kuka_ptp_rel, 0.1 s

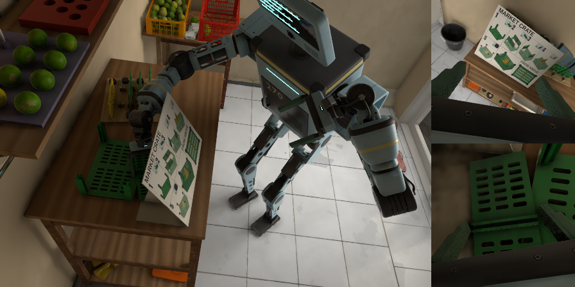R joints 88 30 -76 62 -83 53 -51, 653 -144 24, 22 56 -80, 94 -34 3, 109. L joints 103 60 -22 141 96 -94 -121, 366 209 444, 66 -45 -61, -42 -89 20, 110. Torso joints 436. Base. Camera 992 560 1145, -45 -46 -77, -79 61 10

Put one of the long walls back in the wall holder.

R: PTP_REL {A1 0.01, A2 -0.06, A3 -0.02, A4 -0.08, A5 -0.01, A6 0.00, A7 -0.03}
R: GRIP(69.5)
